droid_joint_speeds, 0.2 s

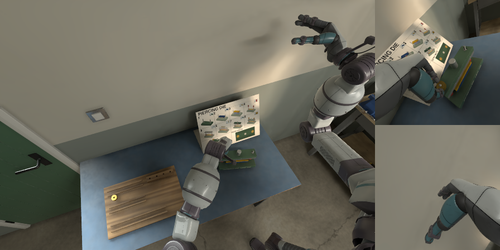R joints 65 39 16 128 23 -91 100, 622 -469 741, 93 36 0, 36 -93 6, 119, tips 21 -14 152, 30 130 154, 6 130 154. L joints 77 23 -71 100 67 -64 -2, 633 -148 131, 0 0 -100, -30 95 0, 11, tips 25 -35 152, 23 -78 154, 9 -56 78. Torso joints 529. Base. Camera 418 318 1156, 41 -37 -83, -71 -71 -3

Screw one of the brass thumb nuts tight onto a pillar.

[0.00, 0.00, 0.00, 0.00, 0.00, 0.00, 0.00, 0.00, 0.000, 0.000, 0.000, 0.000, 0.000, 0.000, 0.000, 0.000, 0.000, 0.05, -0.04, 0.00, -0.15, 0.39, -0.03, -0.66, 1.00, 0.000, 0.000, 0.000, 0.000, 0.000, 0.000, 0.000, 0.000, 0.000, 0.000, 0.000, 0.000, 0.00]
